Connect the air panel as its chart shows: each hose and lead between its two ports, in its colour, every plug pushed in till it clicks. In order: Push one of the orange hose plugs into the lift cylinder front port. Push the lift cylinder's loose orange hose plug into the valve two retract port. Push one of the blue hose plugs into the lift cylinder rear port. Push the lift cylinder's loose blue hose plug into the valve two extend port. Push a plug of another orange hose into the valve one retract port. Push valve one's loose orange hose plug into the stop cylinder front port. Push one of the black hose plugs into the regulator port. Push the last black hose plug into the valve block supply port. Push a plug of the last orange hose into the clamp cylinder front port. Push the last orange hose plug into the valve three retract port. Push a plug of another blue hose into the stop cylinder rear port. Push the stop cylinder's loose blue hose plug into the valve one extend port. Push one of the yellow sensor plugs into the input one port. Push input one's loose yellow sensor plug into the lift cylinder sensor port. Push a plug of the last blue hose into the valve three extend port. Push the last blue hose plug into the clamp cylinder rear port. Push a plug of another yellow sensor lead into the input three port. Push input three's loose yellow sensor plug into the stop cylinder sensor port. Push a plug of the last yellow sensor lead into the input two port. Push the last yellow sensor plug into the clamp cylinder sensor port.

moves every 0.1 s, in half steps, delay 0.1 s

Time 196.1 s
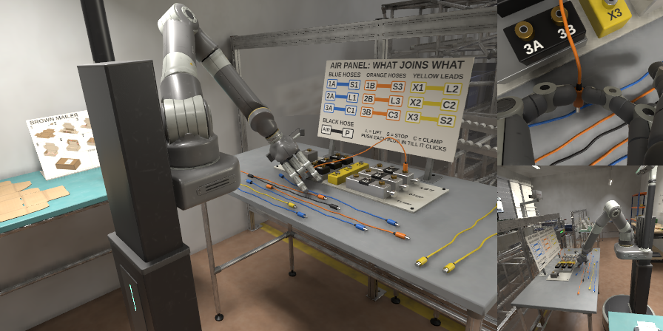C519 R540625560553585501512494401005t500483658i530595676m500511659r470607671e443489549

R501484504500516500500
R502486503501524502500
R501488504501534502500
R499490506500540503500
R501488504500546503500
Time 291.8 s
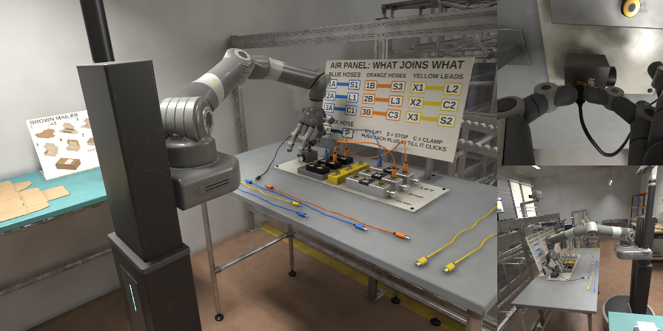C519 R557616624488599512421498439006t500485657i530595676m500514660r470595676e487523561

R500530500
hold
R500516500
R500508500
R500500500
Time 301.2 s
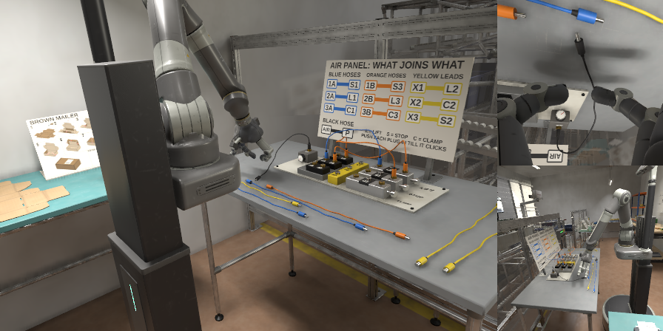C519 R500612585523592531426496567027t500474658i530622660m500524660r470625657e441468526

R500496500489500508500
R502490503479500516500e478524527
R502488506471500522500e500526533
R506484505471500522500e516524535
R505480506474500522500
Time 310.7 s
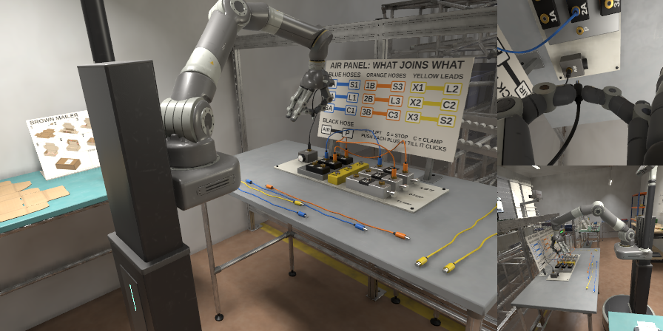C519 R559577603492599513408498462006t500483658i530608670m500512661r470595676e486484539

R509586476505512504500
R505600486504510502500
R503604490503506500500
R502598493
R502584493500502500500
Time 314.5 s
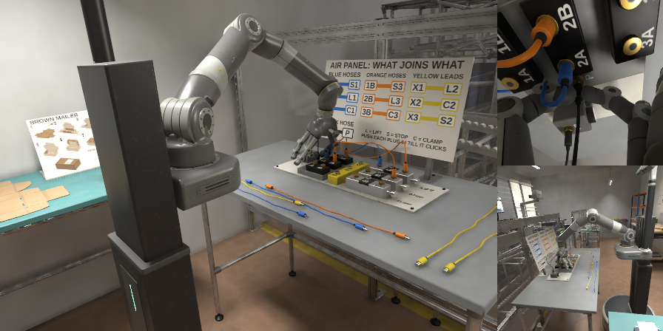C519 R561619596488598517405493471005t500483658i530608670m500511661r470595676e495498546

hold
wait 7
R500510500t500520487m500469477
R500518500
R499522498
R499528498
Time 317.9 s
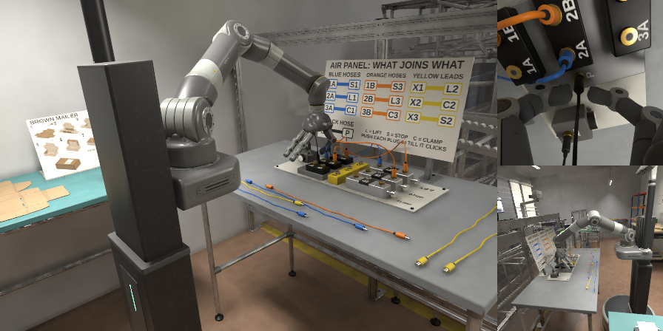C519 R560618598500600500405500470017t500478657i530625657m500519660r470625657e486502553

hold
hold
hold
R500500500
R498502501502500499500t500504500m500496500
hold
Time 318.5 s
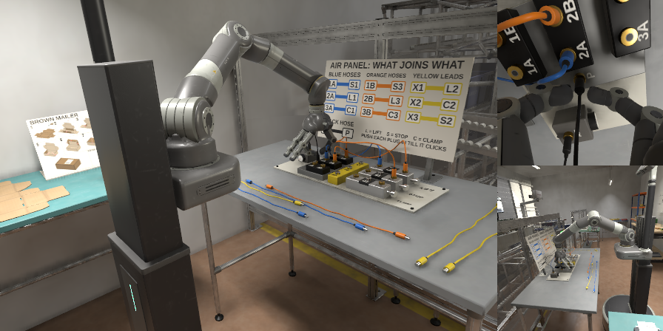C519 R560618598500600500404499470016t500479657i530625657m500519660r470625657e486503553

Rt500504500m500496500
Rt500504500m500496500
Rm500496500
Rt500498500m500496500
Rt500502499i500499501m500496498r500499501
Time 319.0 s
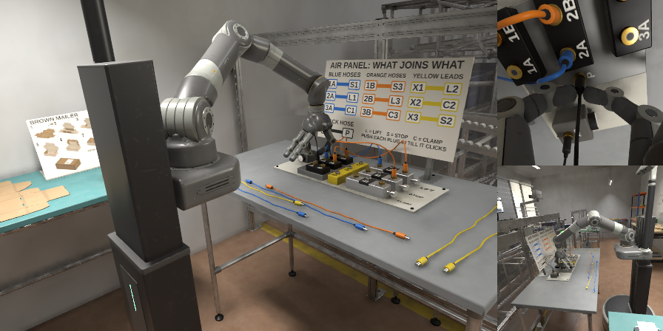C519 R560618598500600500404500470007t500484658i530625657m500514660r470625657e485502553

Rt500509495i500494505m500485491r500496504
Rt500516490i500493506m500476483r500493506
Rt500518488i500493506m500473480r500491507
Rt500519488i500492506m500471480r500490507
Ri500492506r500493505
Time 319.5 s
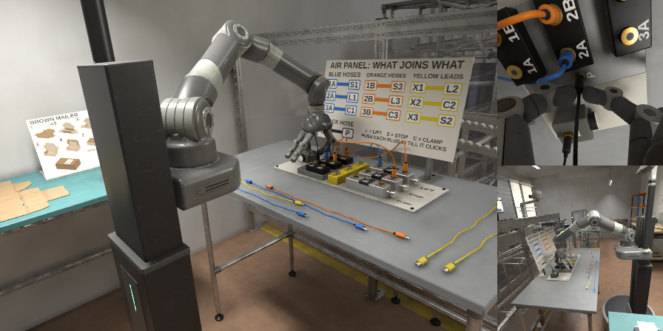C519 R560618598500600500404500470006t500483658i530619662m500513660r470617664e485502553

Ri500492506m500471479
Rt500519487i500492505r500501499
Ri500492505r500502499
hold
Ri500493504
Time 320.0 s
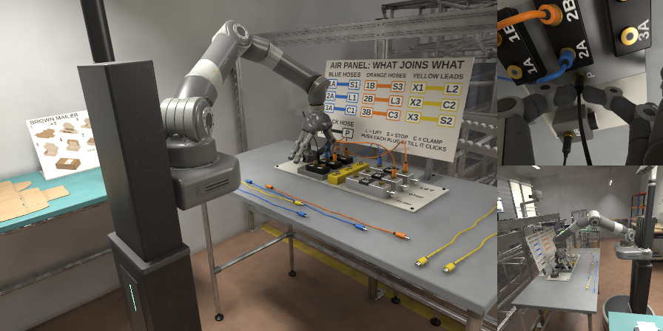C519 R560618598500600500404500470006t500484658i530607671m500513660r470605672e485502553

hold
R500504500
R500510500i500497501
R500516500
R499522498i500497501
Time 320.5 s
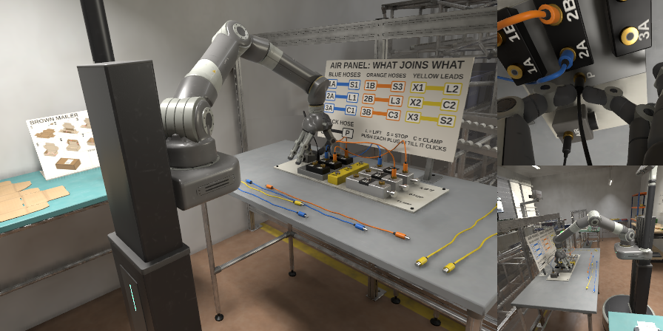C519 R560618598500600500404500470006t500484658i530599675m500513660r470607671e485502553

R499524498i500496501
R500526500
R500526500
hold
R499520498
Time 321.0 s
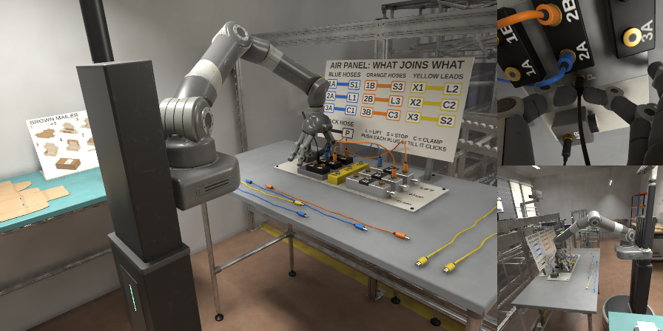C519 R560619598501600501404501470006t500484657i530594676m500514659r470607671e486503553

R499508498
R500500500
R500500500
R500500500
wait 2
Rt500512493m500481489r500501500
R500500500t500502499m500496499
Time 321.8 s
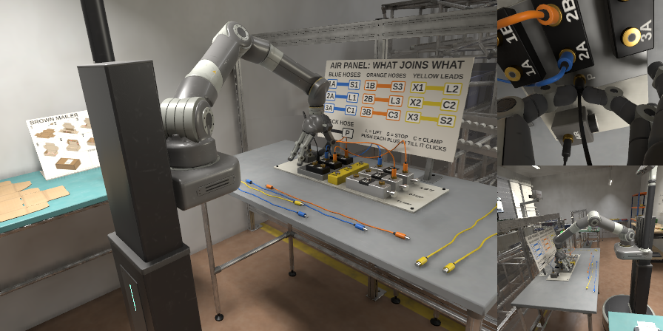C519 R560619598500600500404500470006t500484658i530594676m500513660r470607671e486503553

R500498500t500499500m500501500
Rt500497500m500503500
R500500500t500496500m500504500r500499501
Rt500494500i500507497m500506500r500503498
Ri500515492m500505500r500510493
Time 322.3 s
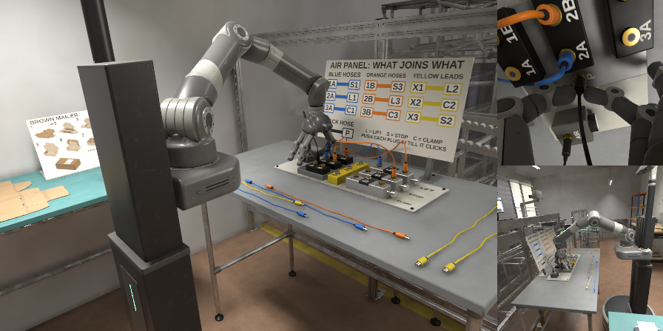C519 R560619598500600500404500470010t500482658i530594676m500515660r470608670e486503553

Ri500521488r500512491
Rt500499500i500519488
Ri500516489r500505495
Rr500505495
Ri500506495r500506495
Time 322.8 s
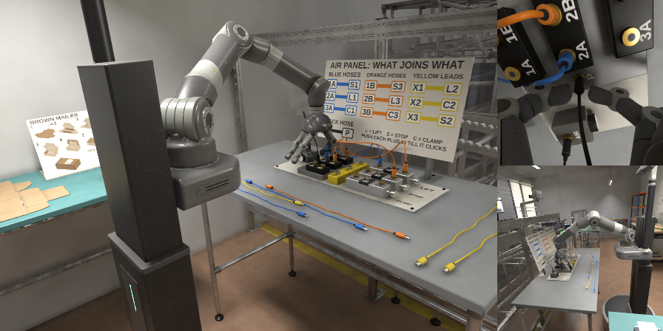C519 R560619598500600500404500470019t500478658i530618662m500520660r470619662e486503553

hold
hold
R501488494t500496500m500504500
R500472487
R495448476
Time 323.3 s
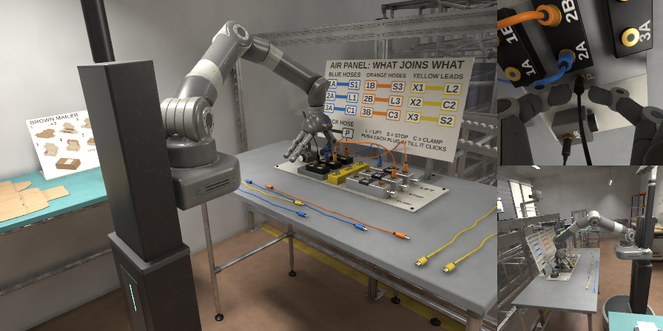C519 R560618598500600500404500470020t500477658i530624657m500521660r470625657e485502553

R484432469e480444470
R470420467e470432463
R459418468
R455414473498498501500
R462412476
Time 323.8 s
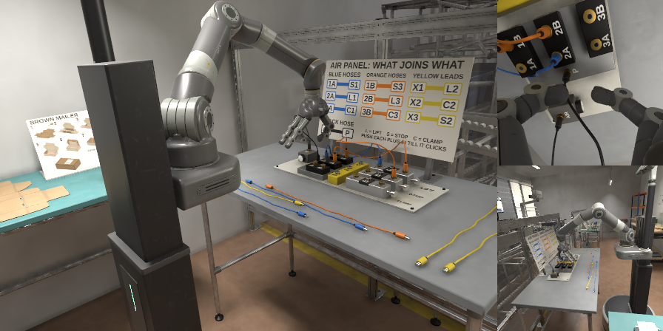C519 R554599590501600501404501470027t500474658i530624657m500524660r470625657e478486544

R481412472498496501500
R498416467498494501500
R511436452498492501500
R521458432498492501500
R527480415498492501500
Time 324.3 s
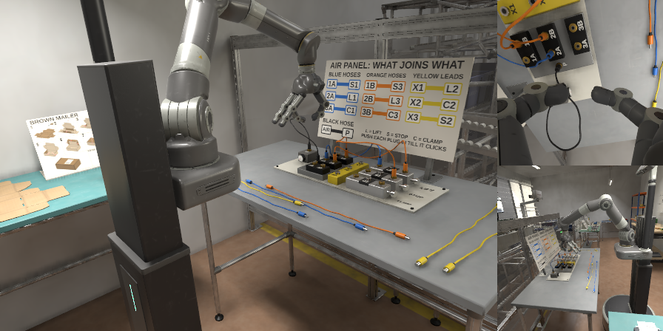C519 R550577581501600501406501466027t500474658i530624657m500524660r470625657e471473532

R530494403498492501500
R532500399498494501500
R532500399498494501500
R532500399498492501500
R532498399498492501500
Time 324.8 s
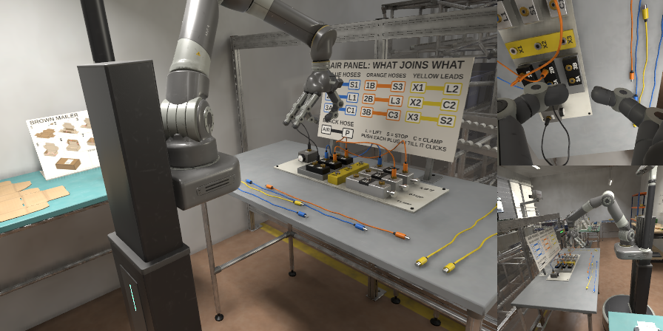C519 R558575555500600500409500459027t500474658i530624657m500524660r470625657e474466521

R531500397498494501500
R531500397500494500500
R530500400499492498500
R530500400499492498500
R532500399498494501500
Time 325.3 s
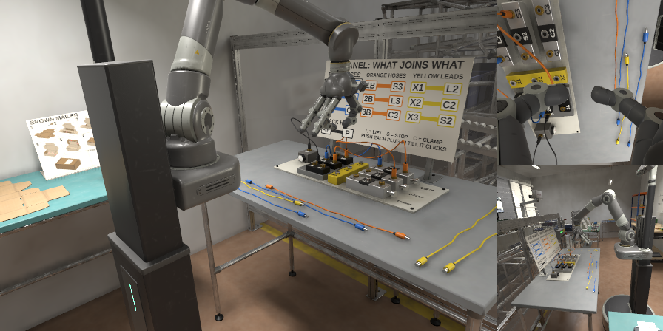C519 R567575527499600500412500452027t500474658i530624657m500524660r470625657e479463512

R532500399498494501500
R531506402499492498500
R528518407499492498500
R525536414498494501500
R524552422498494501500
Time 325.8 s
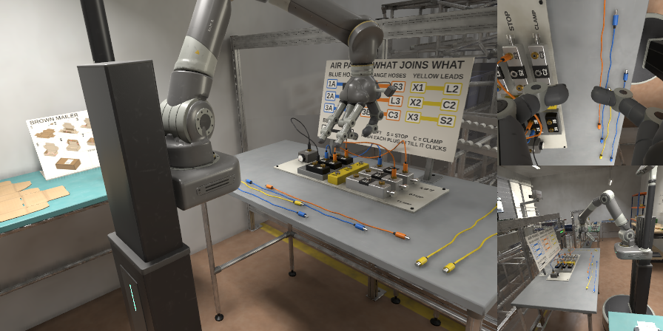C519 R575576499499600500416499445027t500474658i530624657m500524660r470625657e488463507

R523566428499494498500
R520574430499492498500
R521578432499492498500
R523578433499494498500
R520578433499494498500
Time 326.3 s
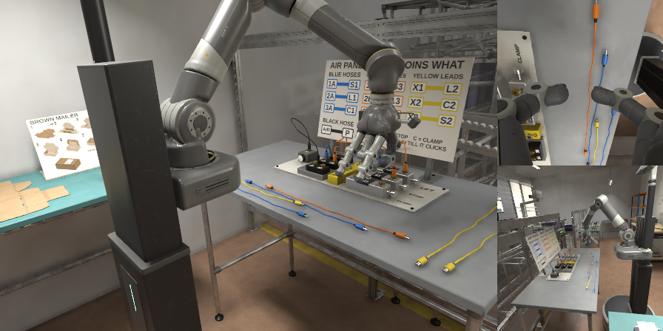C519 R581595479498600499420498439027t500474658i530624657m500524660r470625657e504471506

R520576433500494497500
R519572438500494497500
R518564447499494498500
R513546460
R508530477
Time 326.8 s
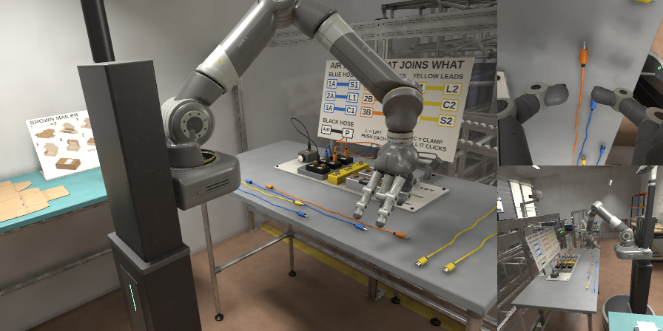C519 R586615461498600499424498435027t500474658i530624657m500524660r470625657e522483500

R503514490
hold
hold
R500498500500500500500
hold
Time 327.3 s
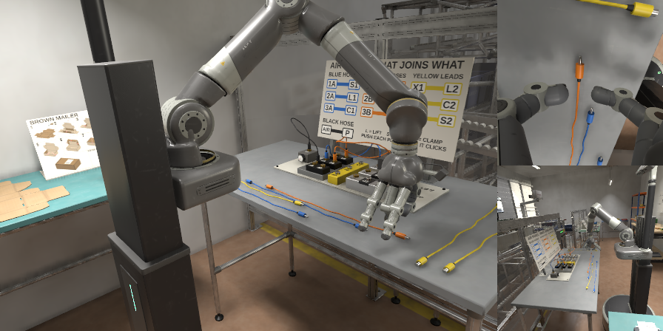C519 R587620458499600499425498434027t500474658i530624657m500524660r470625657e525486499

R500510500t500499500m500502500
R500530500
R500546500
R501556502t500499500
R500550500
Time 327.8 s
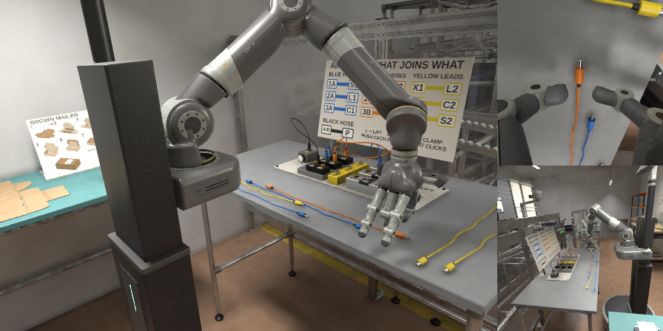C519 R587625458498600499425498434029t500473658i530624657m500526660r470625657e528489498

R500534500
R498518501
hold
hold
hold
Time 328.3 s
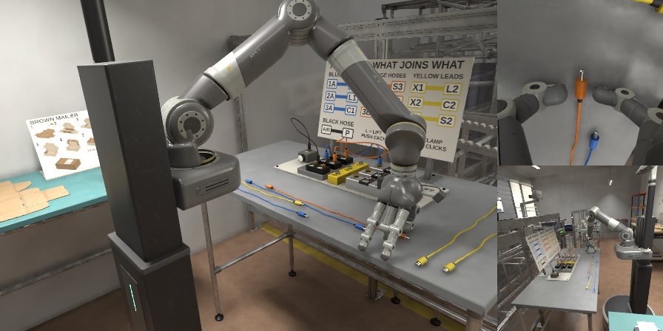C519 R587634458499600499425498434030t500473658i530624657m500526660r470625657e532494498

Rt500505500m500495500
hold
Rm500495500
Rt500503501m500495500
Rm500495500
Rt500503500m500495500
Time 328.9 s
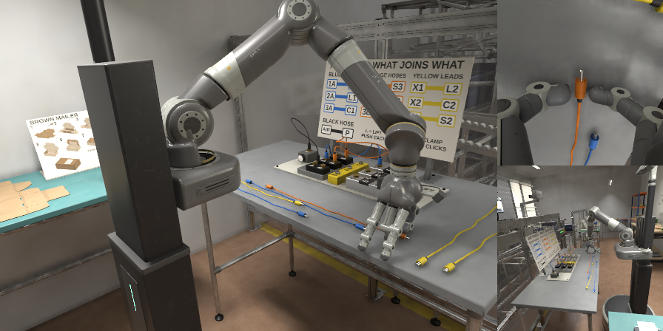C519 R587634458499600499425498434020t500477658i530624657m500520660r470625657e532494498

Rt500504500m500495500
Rm500495500
Rt500504500m500499500
Rt500504500m500501500
Rt500503498i500499501m500494497
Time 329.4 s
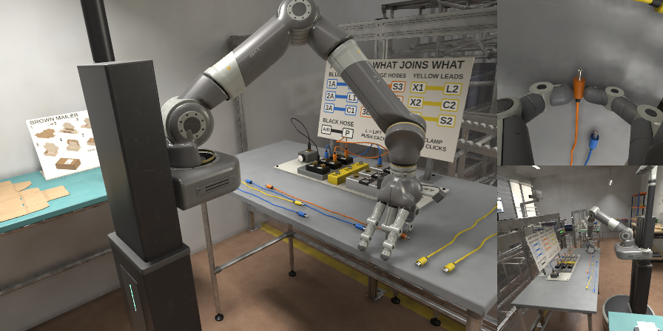C519 R587633458499600499425498434011t500480658i530624657m500514660r470625657e532494498

Rt500509494i500494505m500482489r500496503
Rt500515490i500493506m500473482r500493506
Rt500516489i500492506m500472480r500493506
Rt500517490i500492506m500472482r500492506
Rt500517490i500492506r500492506
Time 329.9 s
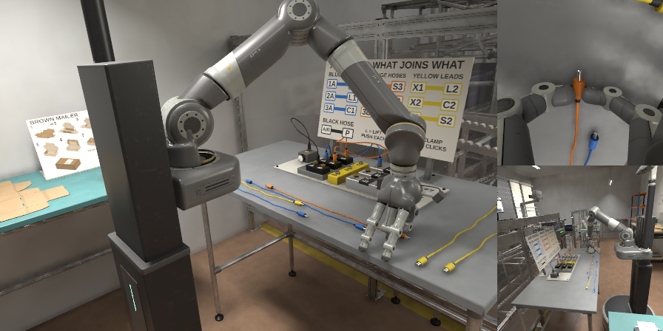C519 R587634458499600499425498434005t500483657i530618662m500511659r470619662e532494498

Ri500492506r500492506
Ri500492505m500473481r500492505
Ri500492505r500492505
R502494503502498499500i500492505r500492505
R502478503i500492505r500492505
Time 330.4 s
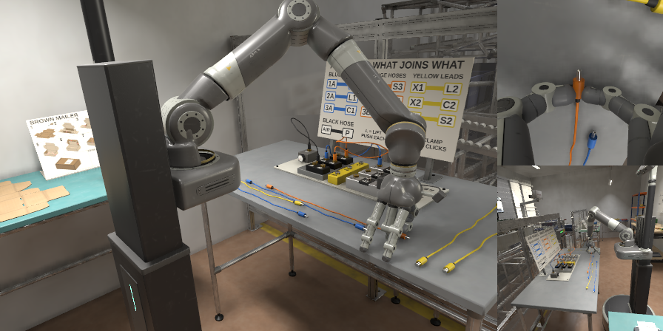C519 R587633457498600498424497435005t500483657i530613666m500511659r470613666e532494499

R499458506503490500500i500492505r500492505
R498438514505478504500i500492505r500492505
R498430524506464505500i500492504r500492505
R500432533507452510500i500493504r500493503
R499444543507446512500e479474488
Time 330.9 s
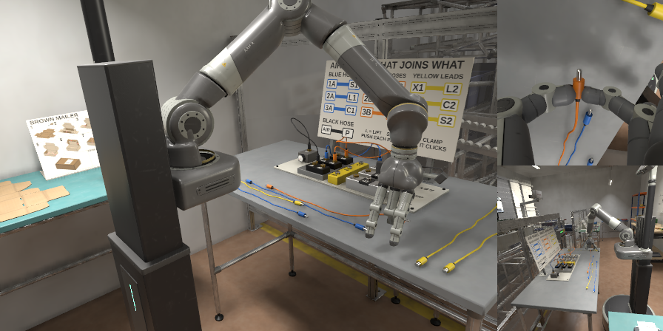C519 R587621461496600501437498423005t500483657i530601674m500511659r470601674e526486498

R501460552507444512500i500496502e488484494
R498478561507442512500r500498501
R497496572505444514500
R497506577504444515500
R497506580501444514500
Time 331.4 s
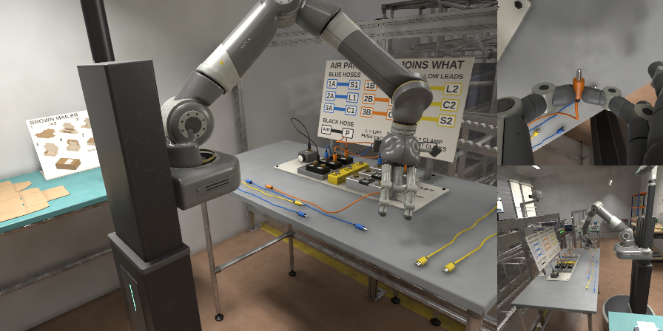C519 R586611476484599501486499401005t500483657i530595676m500511659r470596676e522483499

R497506580500444513500
R495506581498444514500
R496508578498446514500
R496510575497448512500
R498518561496458508500
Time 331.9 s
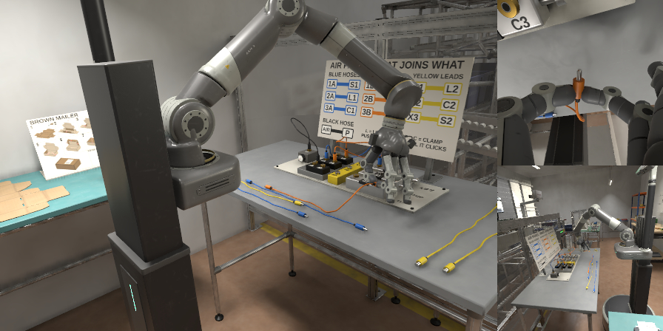C519 R585613498474596488539500408005t500483657i530595676m500511659r470595676e523489509

R502532546496470505500
R506542528498484504500
R509546516e512540526
R509536508e508534524
R508520507502500499500
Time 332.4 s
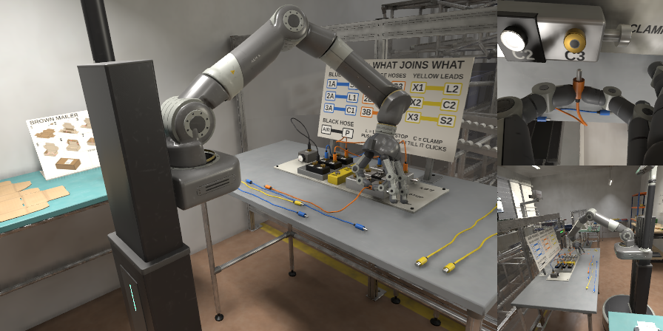C519 R586622509472594479561500420005t500483657i530595676m500511659r470595676e526499518

R506506505
R508498504504500495500
R506492505506500491500
R508484507509500488500
R512480509512500486500
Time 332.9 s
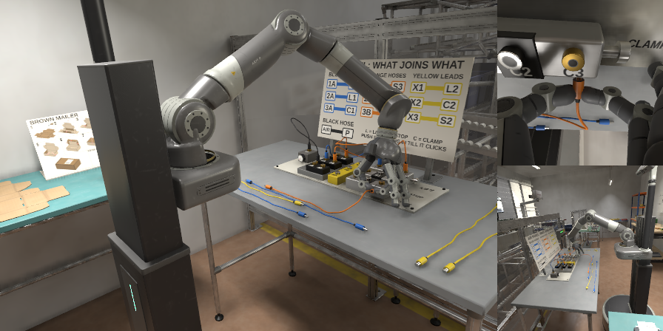C519 R588624510475595481561500421005t500483657i530595676m500511659r470595676e526500519

R514478512512500483500
R516478515514500482500
R519478516516500481500
R518484514514500482500
R515486514512500483500
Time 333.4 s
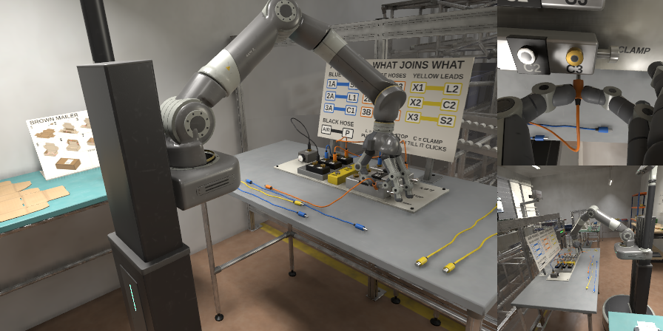C519 R591620512489599492561500421006t500482658i530595676m500511661r470595676e521490515

R511490512509502486500
R509492508507502490500
R506488505
R504476502502504499500
R503460500500514500500
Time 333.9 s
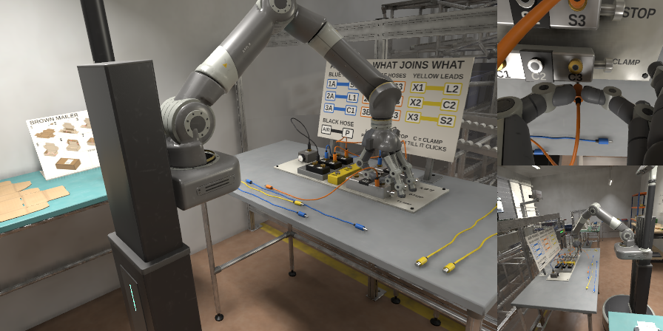C519 R594617515500600500561500420006t500482658i530595676m500511661r470595676e518485512

R503446500500530503500
R502446499498544507500
R503450500496554508500
R504454502496558508500t500520488m500470478
R505454504499558508500
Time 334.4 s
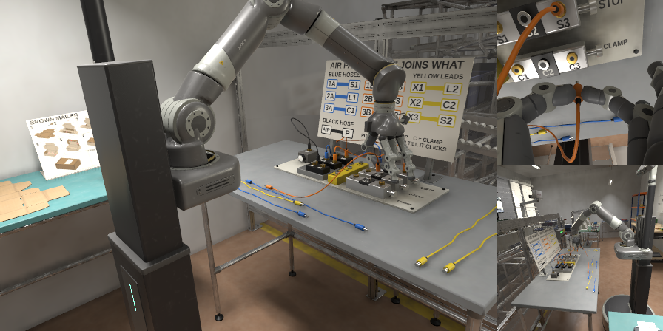C519 R594604515496600499532500405006t500482658i530595676m500511661r470595676e514482513

R504456505500558510500
R506458505500560510500
R510470507502560509500t500520487m500469477
R514490509503560508500
R514514509504560509500
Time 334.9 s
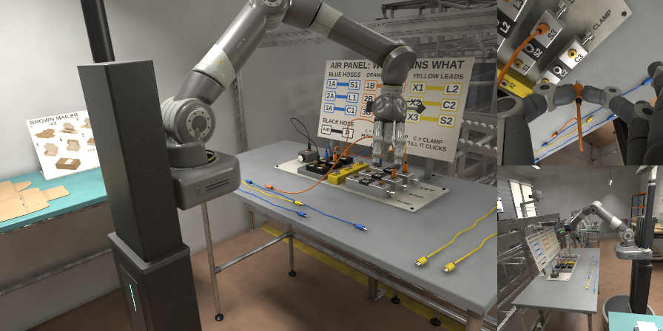C519 R596592517489599503475500403006t500483659i530595676m500512661r470595676e514482513

R510532507504560509500
R505544504505556506500
R503548500505550504500
R503550500504538502500
R503552500504522502500
